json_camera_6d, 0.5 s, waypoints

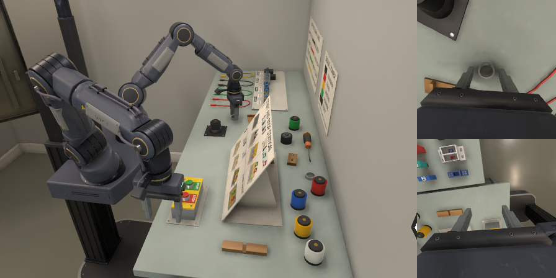R -111 190 789, 3 85 52, -98 -8 19, 67. L 133 -123 1620, 4 85 52, -23 -50 84, 56. Base. Camera 769, -4 -85 -52
{"right": {"position": [-0.111, 0.190, 0.789], "rotation": [-0.206, 0.516, -0.832, -0.978, -0.079, 0.194], "gripper": 0.067}, "left": {"position": [0.133, -0.123, 1.620], "rotation": [-0.971, 0.158, -0.178, -0.234, -0.497, 0.835], "gripper": 0.056}, "base": [0.000, 0.000, 0.000]}

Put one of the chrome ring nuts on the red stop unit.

{"right": {"position": [-0.112, 0.190, 0.789], "rotation": [-0.206, 0.516, -0.831, -0.978, -0.079, 0.194], "gripper": 0.067}, "left": {"position": [0.133, -0.116, 1.624], "rotation": [-0.971, 0.158, -0.178, -0.234, -0.497, 0.836], "gripper": 0.016}, "base": [0.000, 0.000, 0.000]}
